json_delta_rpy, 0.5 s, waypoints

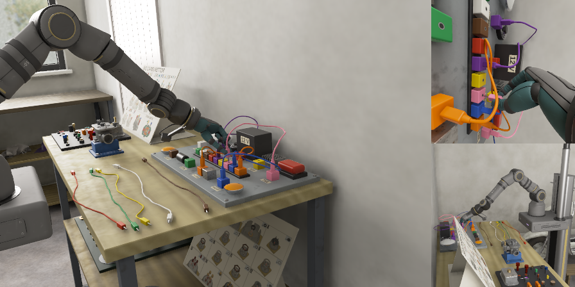R 650 35 73, 31 -60 -74, 91 42 4, 0, tips 14 31 105, 13 49 106, 6 38 54. Base. Camera 135 -881 378, 45 85 -26, 88 -48 -6

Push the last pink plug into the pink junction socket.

{"arm": {"position": {"x": 2.6, "y": -1.1, "z": -7.0}, "rotation": {"roll": 0.1, "pitch": 0.0, "yaw": 0.0}, "thumb": {"thumb_x": -0.2, "thumb_y": 8.4, "thumb_z": -2.4}, "index": {"index_x": 1.0, "index_y": -10.0, "index_z": -3.0}, "middle": {"middle_x": 0.0, "middle_y": 0.0, "middle_z": 1.0}}, "base": {"forward": 0.0, "left": 0.2, "turn_left": 0.0}}
